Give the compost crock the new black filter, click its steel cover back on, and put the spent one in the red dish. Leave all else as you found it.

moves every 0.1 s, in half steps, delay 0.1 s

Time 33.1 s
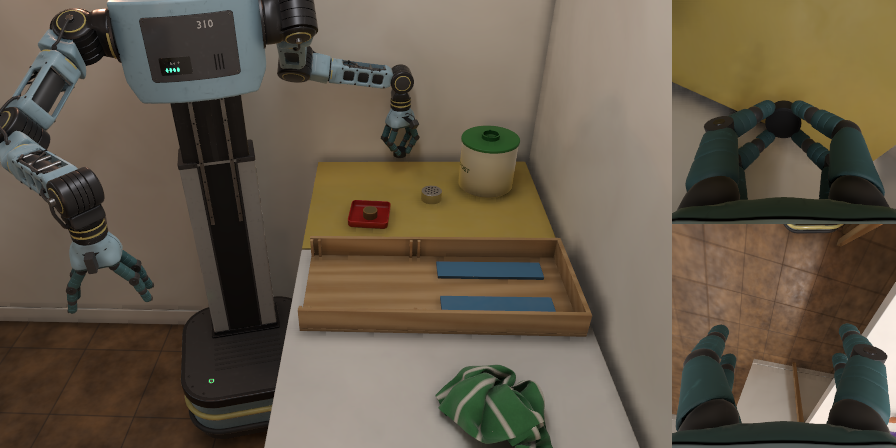C535 R395673454500600500598500518112t519434631i519566631m481566631r481434631e345620511 L550704651501600500408501460016t519515630i519483631m481482630r481516630e477634645

L588404462500510500500e580498498
L588406462500510500500
L591408463500512500500
L592412461500512500500
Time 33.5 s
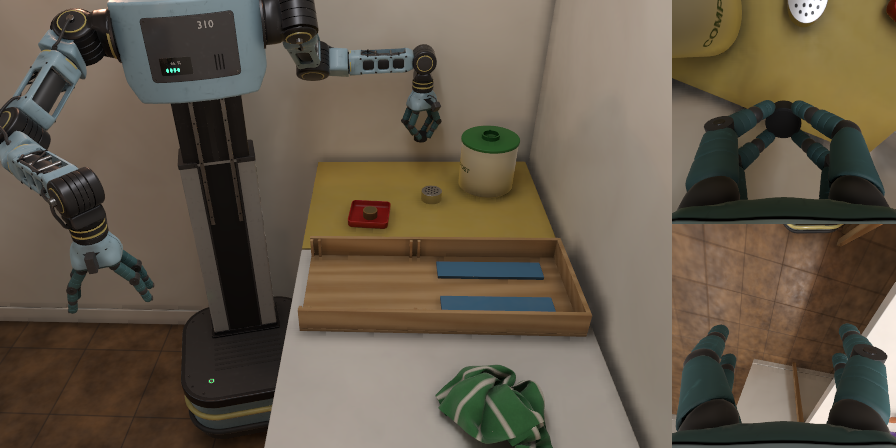C535 R395673454500600500598500518112t519434631i519566631m481566631r481434631e345620511 L563690645500600500406500465016t519515630i519483631m481482630r481516630e487634645

L594414460500512500500
L596416459500510500500
L599420458499510498500
L601426457499510498500
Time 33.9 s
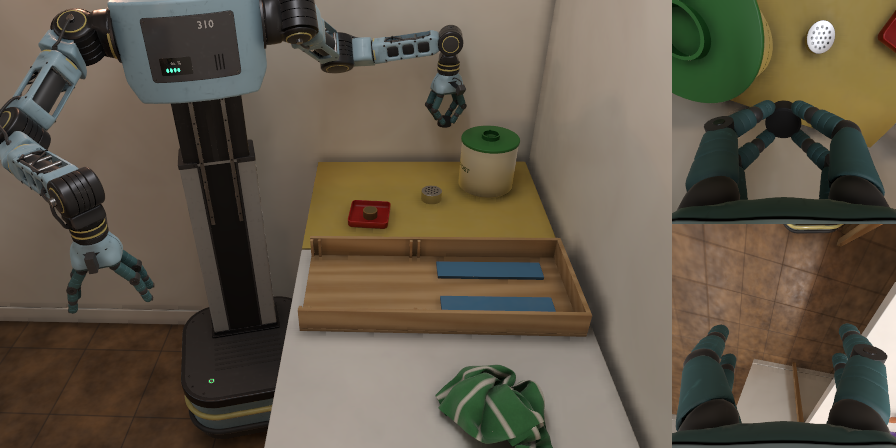C535 R395673454500600500598500518112t519434631i519566631m481566631r481434631e345620511 L579676639500600500404500471016t519515630i519483631m481482630r481516630e503629644

L599440456499510498500
L594454460502510499500
L583478465502508499500
L572500469501506497500
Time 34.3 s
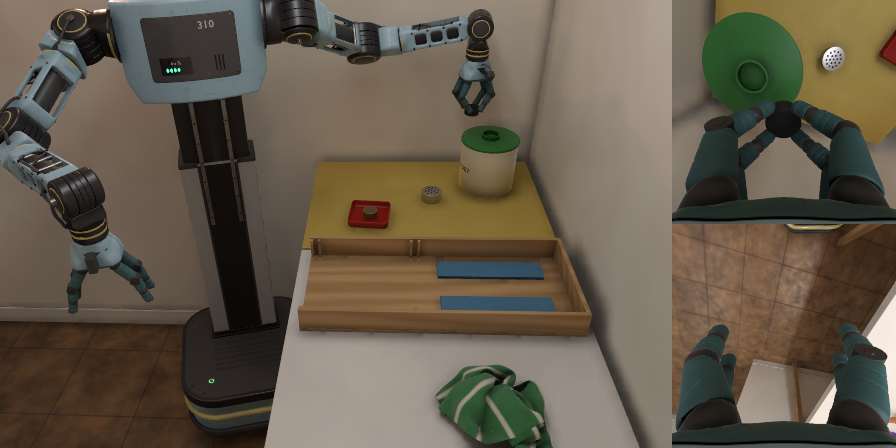C535 R395673454500600500598500518112t519434631i519566631m481566631r481434631e345620511 L598665630499600500403499477016t519515630i519483631m481482630r481516630e524619635

L553526477501504497500
L538542486501504497500
L521548493499504498500
L510542498
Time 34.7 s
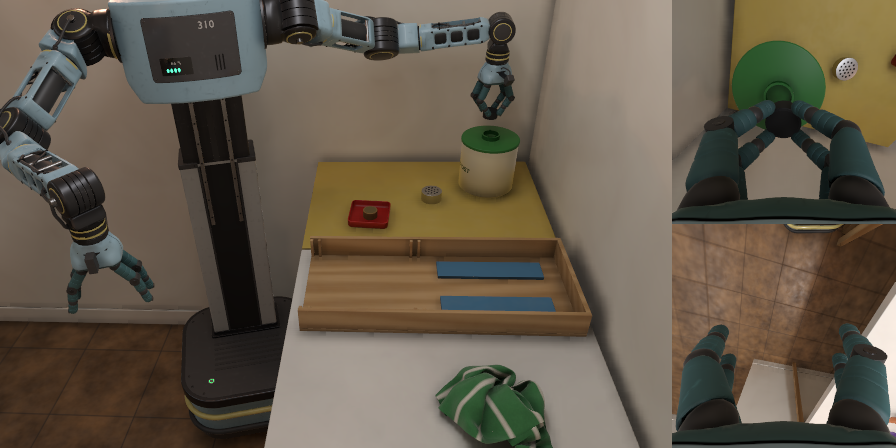C535 R395673454500600500598500518112t519434631i519566631m481566631r481434631e344620511 L607669626500600501402500480016t519515630i519483631m481482630r481516630e531617628

L503528501
hold
hold
hold
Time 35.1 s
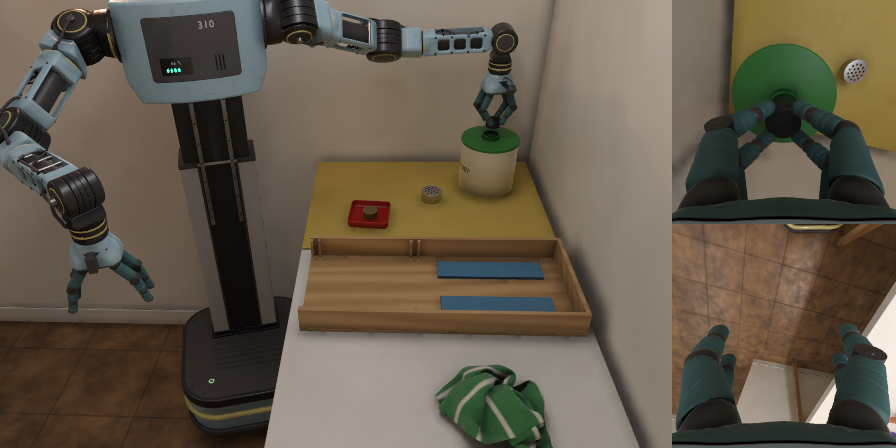C535 R395673454500600500598500518112t519434631i519566631m481566631r481434631e344620511 L608674626500600500402500481016t519515630i519483631m481482630r481516630e531617627

Lt499491497i500520491
hold
hold
L496498502
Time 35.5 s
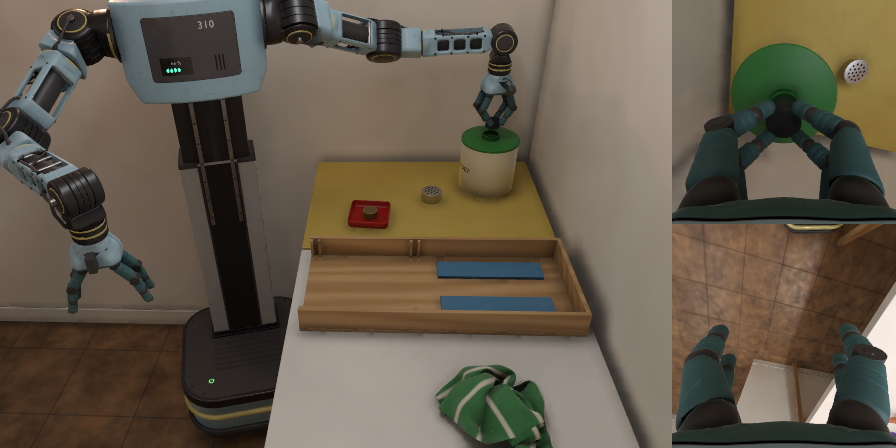C535 R395673454500600500598500518112t519434631i519566631m481566631r481434631e345620511 L608674626500600500402500481016t519516630i519483630m481482630r481516630e531618627

hold
L494496501
hold
L496498502
hold
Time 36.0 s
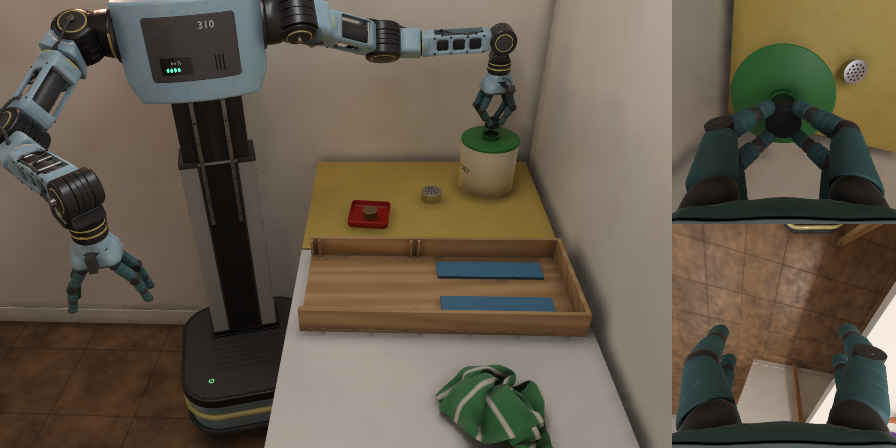C535 R395673454500600500598500518112t519434631i519566631m481566631r481434631e345620511 L608674626500600500402500481016t519516630i519483630m481482630r481516630e531618628

hold
L498498501
L498504501
L498514501
L499524503
L499528503
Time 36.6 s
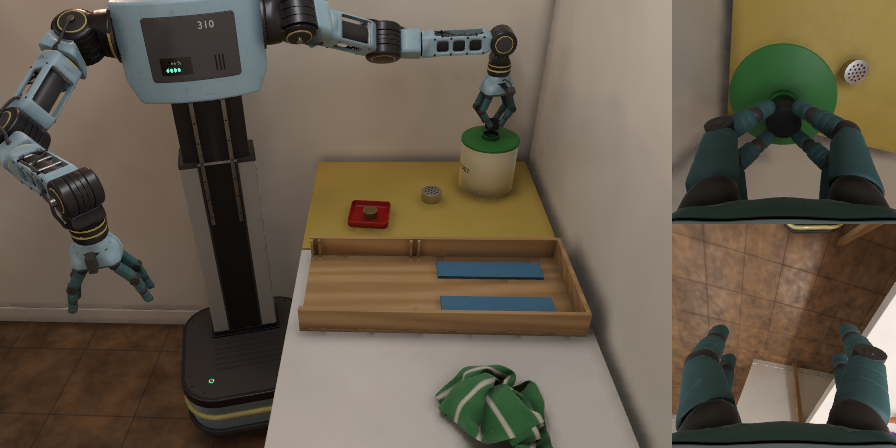C535 R395673454500600500598500518112t519434631i519566631m481566631r481434631e345620511 L608676626500600500402500481016t519516630i519483630m481482630r481516630e531618627

L497526503
L496522502
L496518502
L496516502
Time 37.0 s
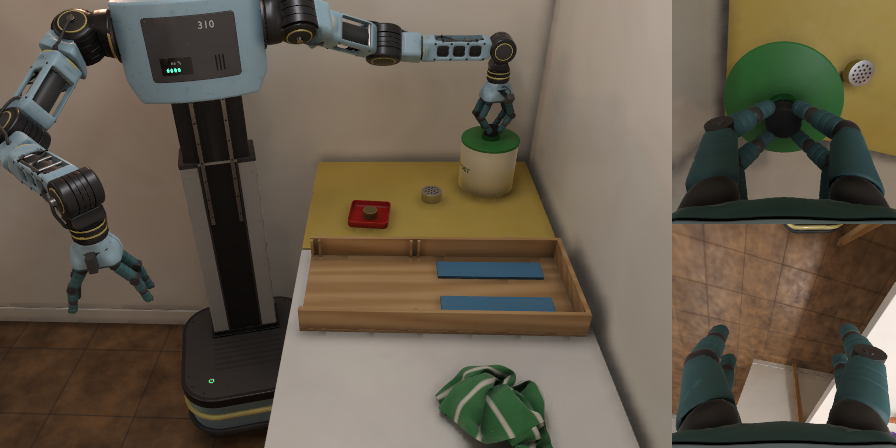C535 R395673454500600500598500518112t519434631i519566631m481566631r481434631e345620511 L608680626500600500402500481016t519516630i519483630m481482630r481516630e531619626

L498512501
hold
hold
hold
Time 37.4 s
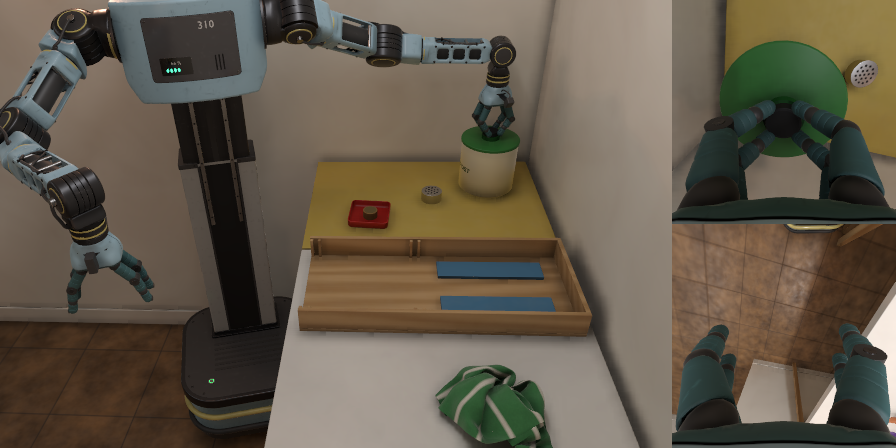C535 R395673454500600500598500518112t519434631i519566631m481566631r481434631e345620511 L608682626500600500402500481016t519516630i519483630m481482630r481516631e532620625

Lt500493498i500515494m500513496r500486495
Lt500498499i500505498m500504498r500495498
Lt500501500i500499500m500499500r500501500
Lt500503500i500497500m500497500r500503500
Lt500504500i500497500m500496500r500504500
Lm500497500
Li500499500
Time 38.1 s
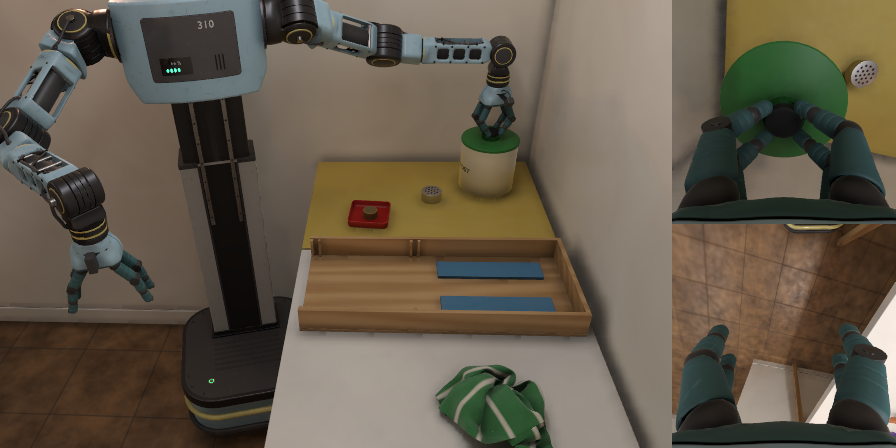C535 R395673454500600500598500518112t519434631i519566631m481566631r481434631e345620511 L608682626500600500402500481023t519519630i519480631m481479630r481519630e532620625

Li500499500m500501500
L497494503r500502500
L496476502r500502500
L496458502t500507500i500494500m500494500r500507500
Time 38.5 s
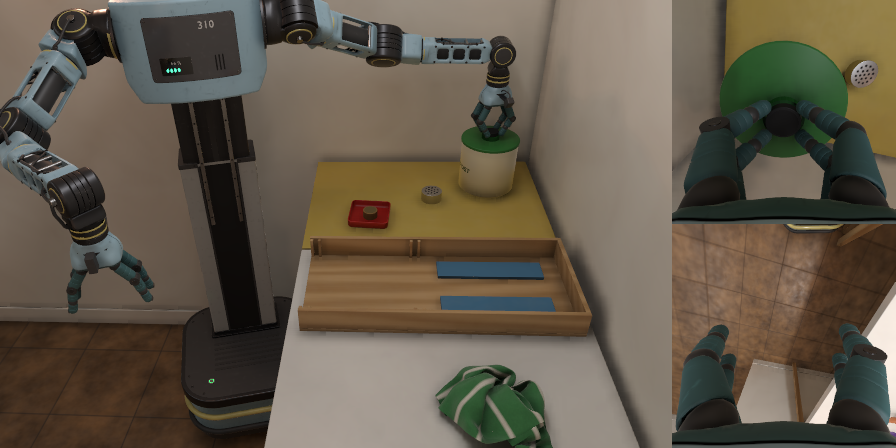C535 R395673454500600500598500518112t519434631i519566631m481566631r481434631e345620511 L608682626500600500402500481026t519520630i519479631m481479630r481521630e531620626

L491450499t500519501i500482501m500482501r500518501
L481454497m500482501
L462470488i500486500r500513500
L440484482r500507500e450526541
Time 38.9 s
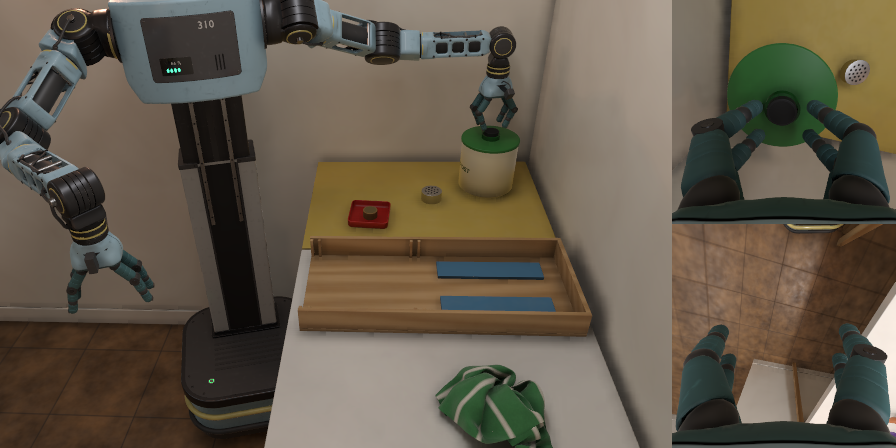C535 R395673454500600500598500518112t519434631i519566631m481566631r481434631e345620511 L607675626500600500402500481052t519535631i519467632m481467631r481533631e530619628

L414496472e430538550
L394500465t500501500
L381510460
L378522459
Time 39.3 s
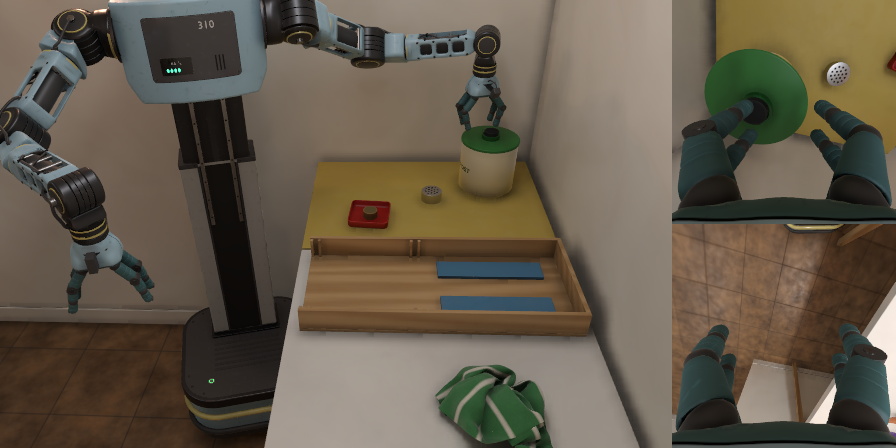C535 R395673454500600500598500518112t519434631i519566631m481566631r481434631e345620511 L593673621501600501402501481063t519539631i519460631m481461631r481540631e516627637

L386544462
L398564465
L415590469
L431608475
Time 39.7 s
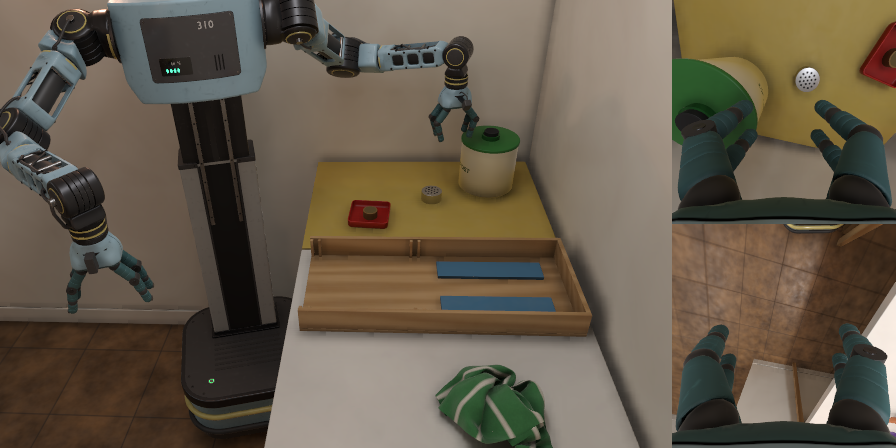C535 R395673454500600500598500518112t519434631i519566631m481566631r481434631e345620511 L575681614501600501402501481064t519540631i519460631m481461631r481540631e502634640

L449616483
L463612490
L477600492
L484588498
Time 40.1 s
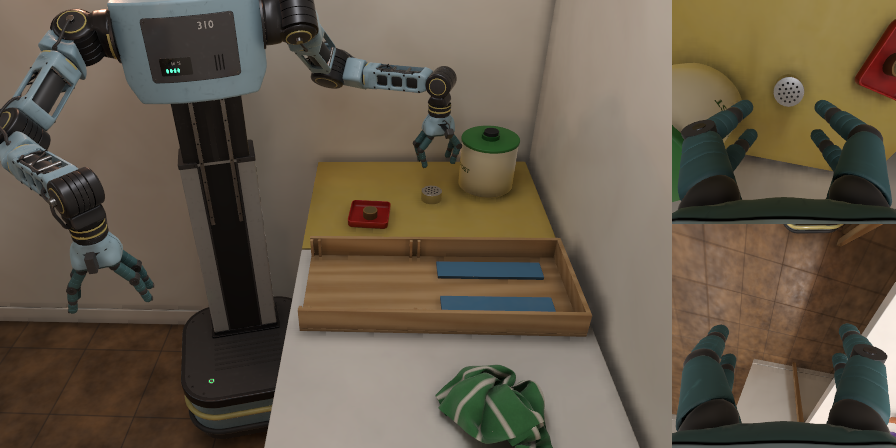C535 R395673454500600500598500518112t519434631i519566631m481566631r481434631e345620511 L567700611500600500402500481064t519540631i519460631m481461631r481540631e495639638

L491570499
L494552501
L498530501
L498514501
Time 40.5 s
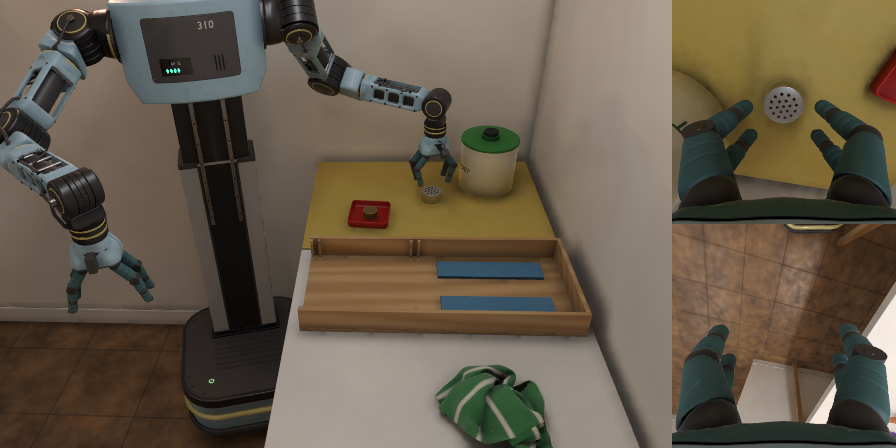C535 R395673454500600500598500518112t519434631i519566631m481566631r481434631e345620511 L566711611500600500402500481064t519540631i519460631m481461631r481540631e495642635

hold
hold
hold
L498512501
L500526500t499495500i500505500m500505500r500495500
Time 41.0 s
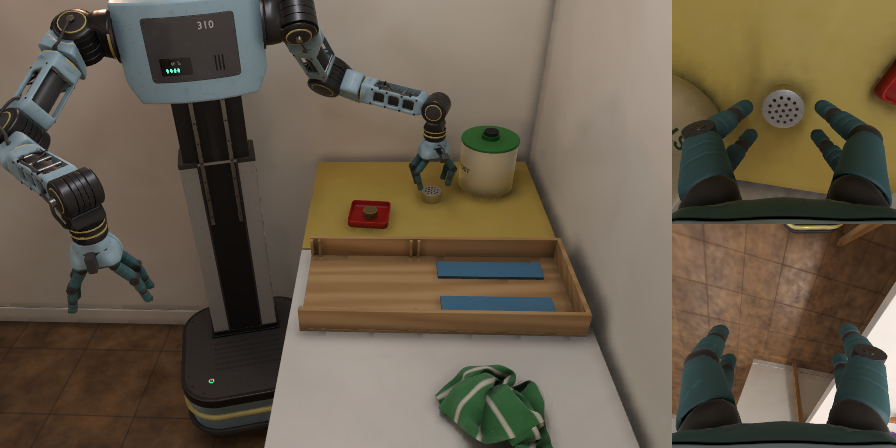C535 R395673454500600500598500518112t519434631i519566631m481566631r481434631e345620511 L566713611500600500402500481064t519540631i519460631m481461631r481540631e495642635

L500534500
L500534500i500505500
L498532501t500495499i500508499m500508499r500492499
L499528503t500485497i500524495m500523495r500477495
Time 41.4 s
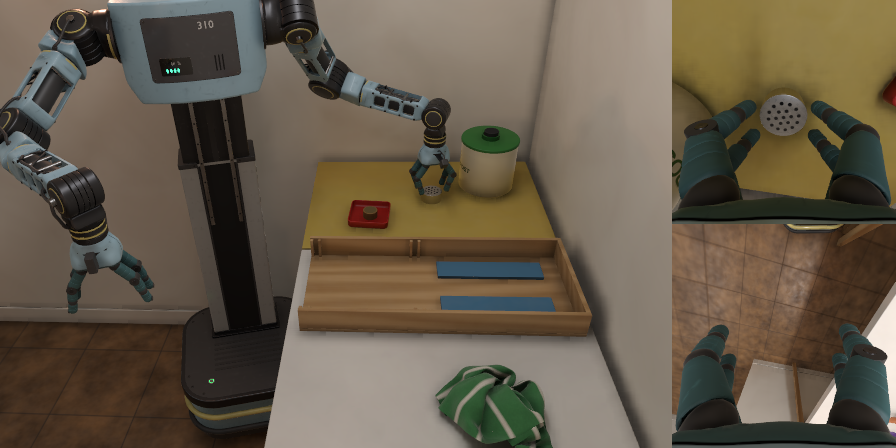C535 R395673454500600500598500518112t519434631i519566631m481566631r481434631e345620511 L566718611500600500402500481055t518535631i519464631m481465631r481536631e496643633

L499524503t501500500i500501500m500499500r500499500
L498518501t500504501i500495501r500505501
L498516501t500505501i500493501m500493501r500507501
Lr500504500
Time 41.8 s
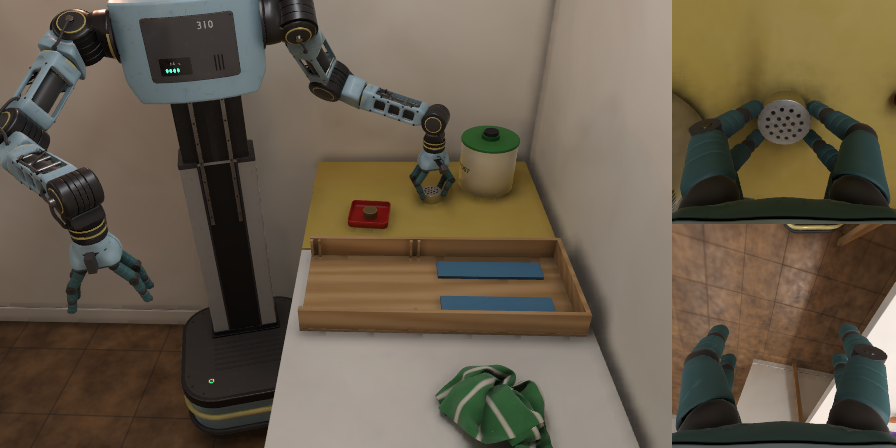C535 R395673454500600500598500518112t519434631i519566631m481566631r481434631e345620511 L566722611500600500402500481050t519534631i519468631m481467631r481533631e496644632

Lt500501500i500498500m500499500
Lt500494500i500506500m500506500r500494500
Lt500496499i500506499m500506499r500494499
Lt500482496i500527493m500527493r500473493
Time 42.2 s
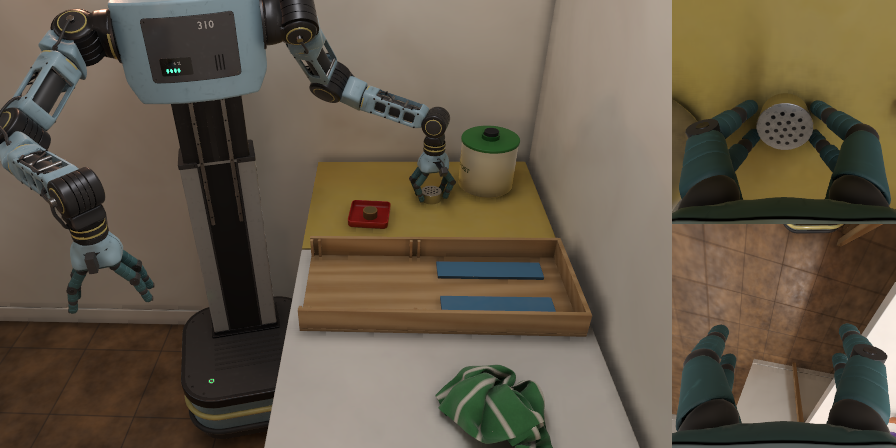C535 R395673454500600500598500518112t519434631i519566631m481566631r481434631e345620511 L566723611500600500402500481049t519533631i519467631m481467631r481533631e496644632

Lt500495500i500505500m500505500r500495500
Lt500493499i500511498m500511498r500488498
Lt500477492i500534486m500534486r500465486
Lt500463482i500552467m500552467r500448467
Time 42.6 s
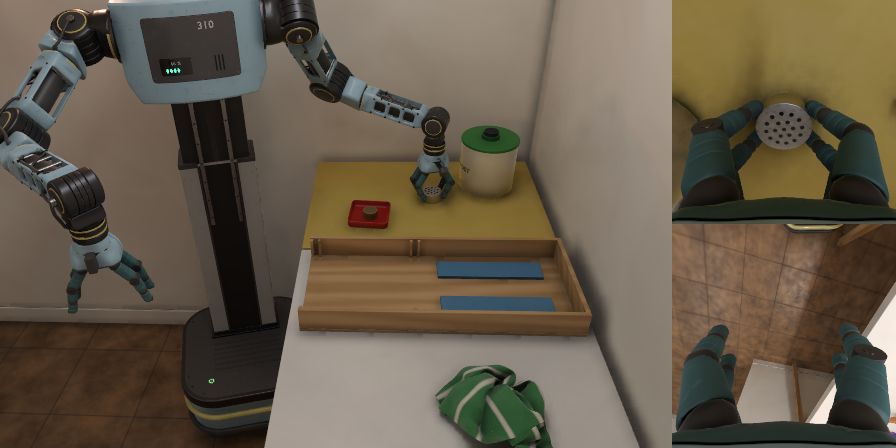C535 R395673454500600500598500518112t519434631i519566631m481566631r481434631e345620511 L566723611500600500402500481040t519528630i519472631m481472631r481528631e496644632

Lt500461479i500555461m500555461r500446461
Lt499463481
Li500554460m500554460
Lr500448462
hold
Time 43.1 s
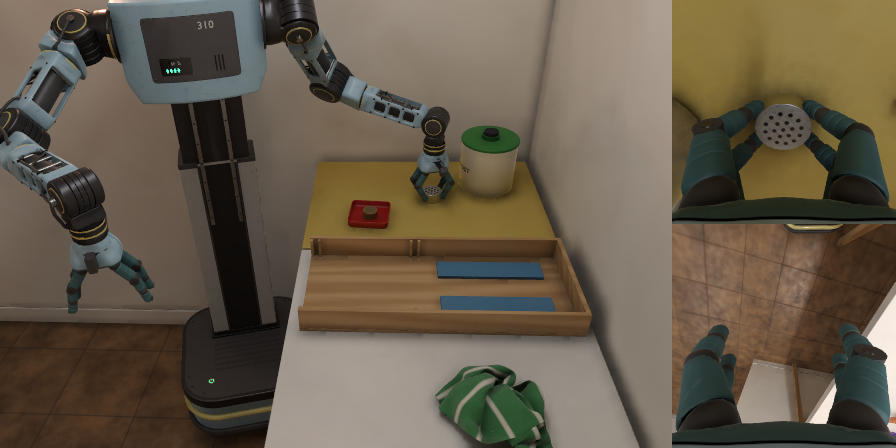C535 R395673454500600500598500518112t519434631i519566631m481566631r481434631e345620511 L566723611500600500402500481037t520526629i519472631m481473631r481526630e496644632

hold
L498476501
L498452501
L499422503
L503402503
L507384506
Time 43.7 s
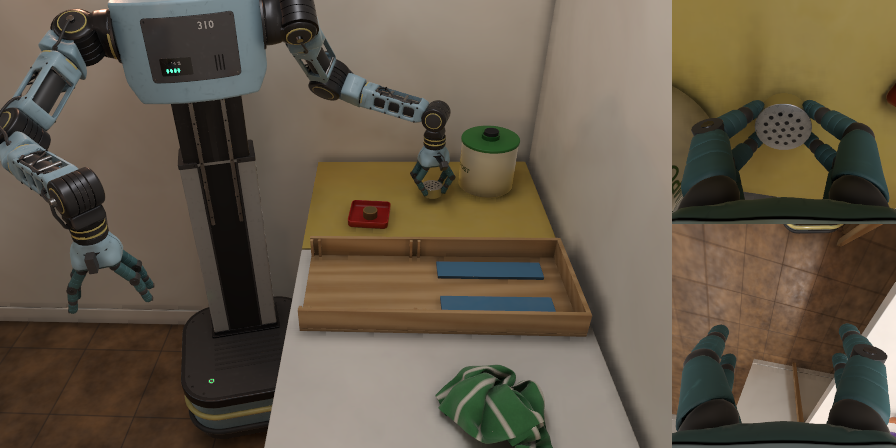C535 R395673454500600500598500518112t519434631i519566631m481566631r481434631e345620511 L566716611500600500402500481037t520526629i519472631m481473631r481526630e495643634

L514374507e515464530
L522370510
L532370513
L543376519
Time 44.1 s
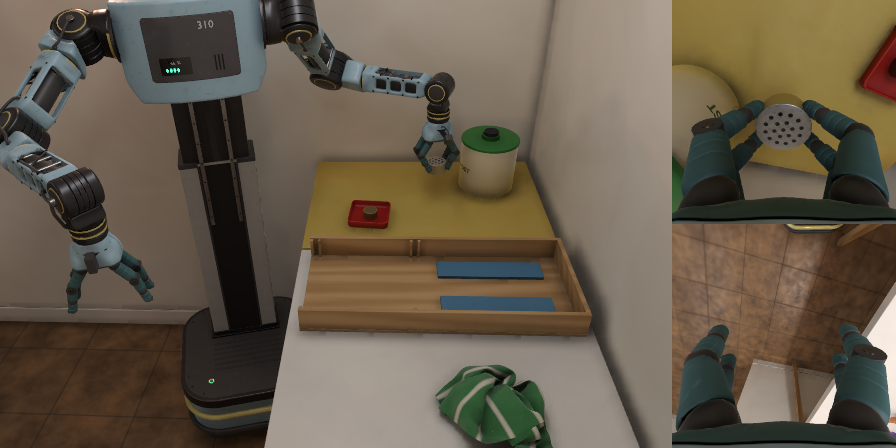C535 R395673454500600500598500518112t519434631i519566631m481566631r481434631e345620511 L569694612501600500402501481037t520526629i519472631m481473631r481526630e498636640

L555384522
L570398527
L581414531
L593436534
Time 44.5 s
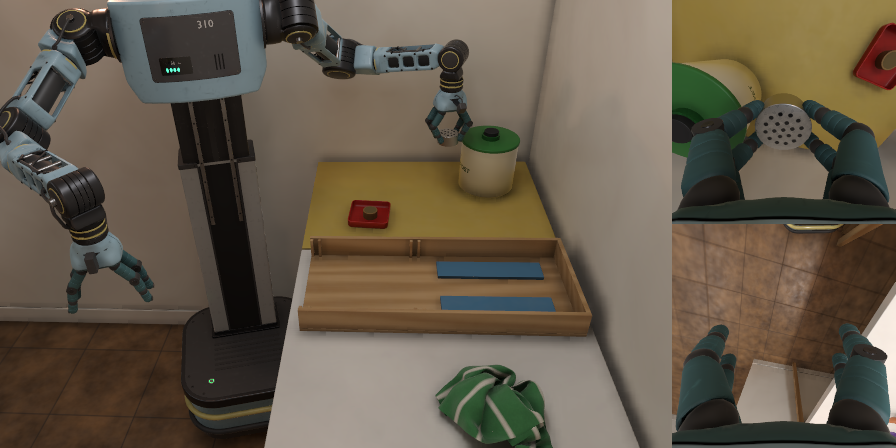C535 R395673454500600500598500518112t519434631i519566631m481566631r481434631e345620511 L579676615500600500402500481037t520526629i519472631m481473631r481526630e508630640

L601456537
L602476539
L596490537
L584504534
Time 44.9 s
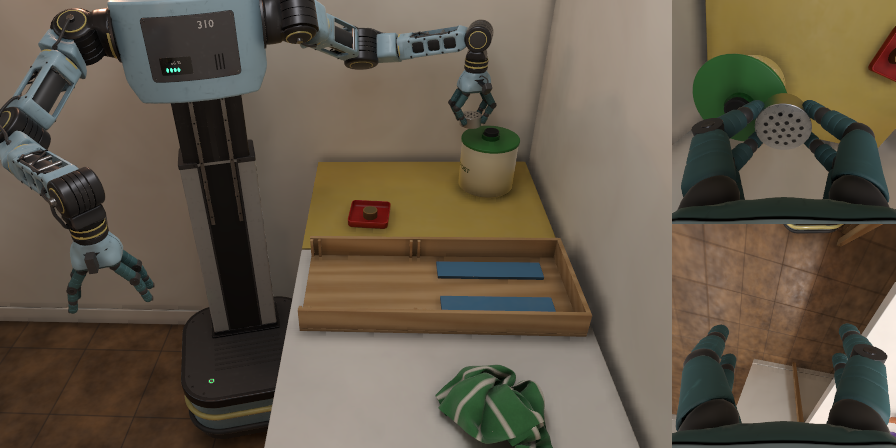C535 R395673454500600500598500518112t519434631i519566631m481566631r481434631e345620511 L593669621499600499402499481037t520526629i519472631m481473631r481526630e519624636

L571512528
L548520521
L530524515
L515520509
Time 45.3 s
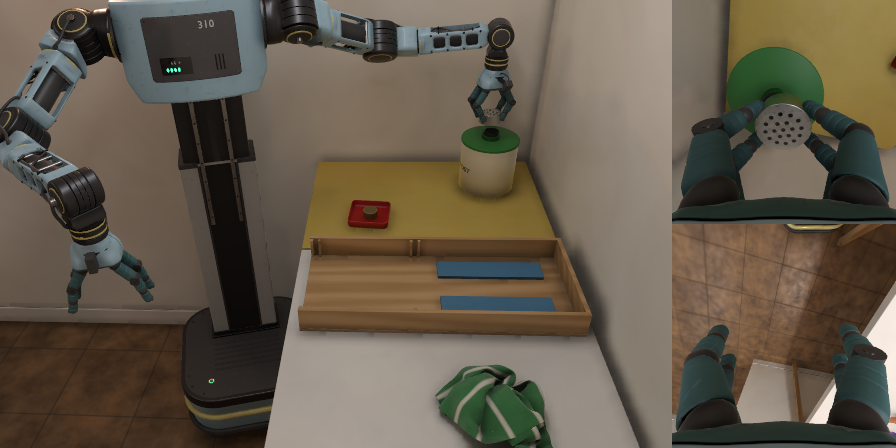C535 R395673454500600500598500518112t519434631i519566631m481566631r481434631e345620511 L606671625499600499402499481037t520526629i519472631m481473631r481526630e530618629

hold
hold
hold
hold
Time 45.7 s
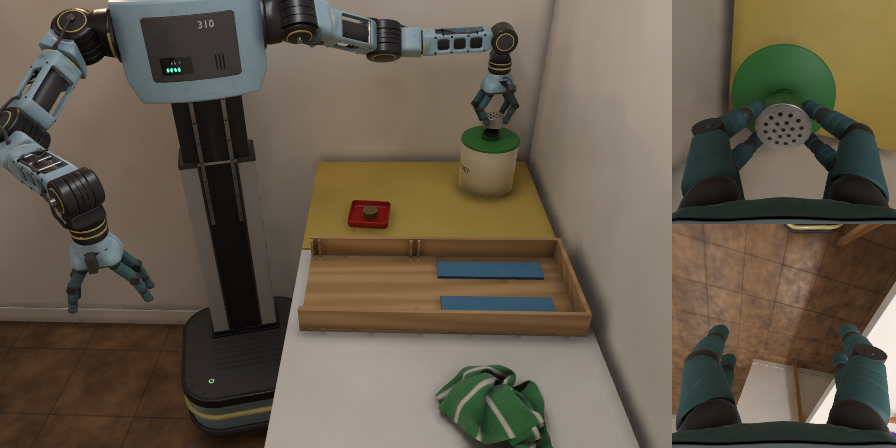C535 R395673454500600500598500518112t519434631i519566631m481566631r481434631e345620511 L608673626500600500402500481037t520526629i519472631m481473631r481526630e531617627

L497512503
L495526504
L495534504
L497534503
L496530502
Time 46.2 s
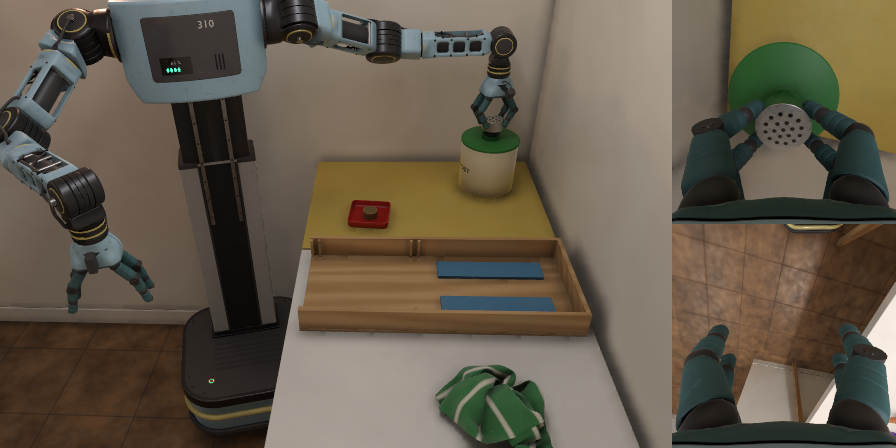C535 R395673454500600500598500518112t519434631i519566631m481566631r481434631e345620511 L608678626500600500402500481037t520526629i519472631m481473631r481526630e531619626

L496526502t498465483i501554460m501554460r501448462
L496522502
L497518503i501554460m501554460r501448462
Li501554460m501554460r501448462
